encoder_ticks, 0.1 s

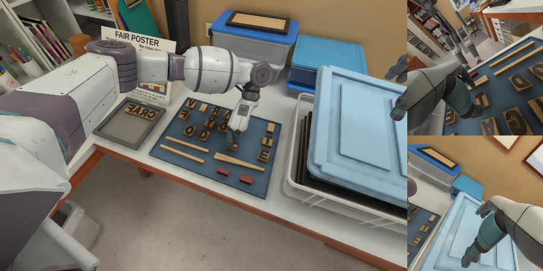R joints 92 49 -54 124 58 -100 60, 652 -170 1198, 0 0 -100, 100 0 0, 119, tips 21 -14 152, 30 130 154, 6 130 155. L joints 90 36 -89 86 108 -98 -120, 610 154 859, -3 0 -100, 98 18 -3, 37, tips 21 -19 153, 22 -97 154, 9 -54 93. Torso joints 504. Camera 165 35 1464, 52 30 -80, 50 -87 0
3095,2609,1439,3455,2705,915,2735,119,21,-14,152,30,130,154,6,130,155,3075,2461,1033,3021,3280,934,679,37,21,-19,153,22,-97,154,9,-54,93,504

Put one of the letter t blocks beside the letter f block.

3094,2610,1439,3455,2705,916,2735,119,21,-14,152,30,130,154,6,130,155,3072,2453,1030,3015,3274,933,674,37,21,-19,153,22,-97,154,9,-55,93,504
